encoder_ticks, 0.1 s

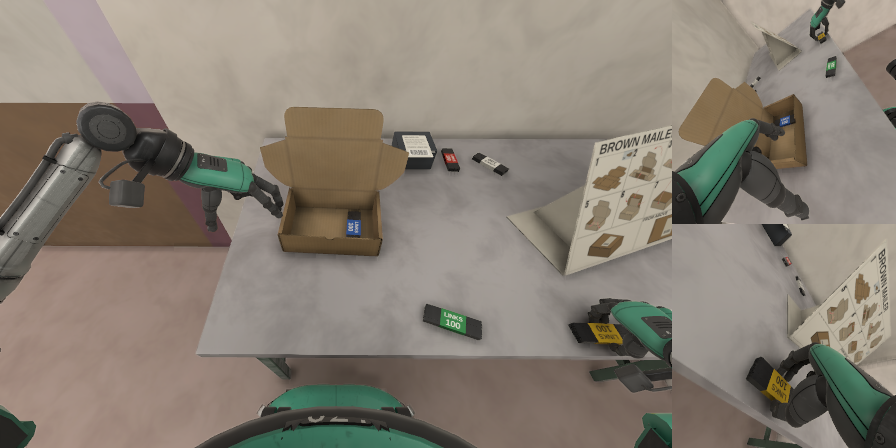R joints 106 134 -135 121 26 -23 22, 264 -536 797, 9 -31 -95, 99 -3 10, 34, tips 13 21 124, 24 70 126, 7 70 125, -10 40 66, -21 40 59. L joints 30 48 -18 120 80 -85 -28, 417 167 964, 0 0 -100, -34 94 0, 96, tips 15 12 123, 24 -106 124, 6 -107 125, -10 -40 66, -22 -39 60. Torso joints 270. Base. Head 0 46. Camera 121 1 1317, 62 0 -78, 0 -100 0
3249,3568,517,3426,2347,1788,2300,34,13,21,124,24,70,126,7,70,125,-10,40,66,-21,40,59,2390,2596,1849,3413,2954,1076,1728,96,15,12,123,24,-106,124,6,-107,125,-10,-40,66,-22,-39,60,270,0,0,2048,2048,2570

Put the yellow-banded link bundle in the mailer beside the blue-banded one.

3252,3569,514,3422,2346,1794,2300,16,18,52,115,22,54,121,5,55,120,-10,40,63,-21,40,58,2392,2595,1847,3412,2953,1076,1729,96,15,12,123,24,-106,124,6,-107,125,-10,-40,66,-21,-39,60,270,0,0,2048,2048,2570
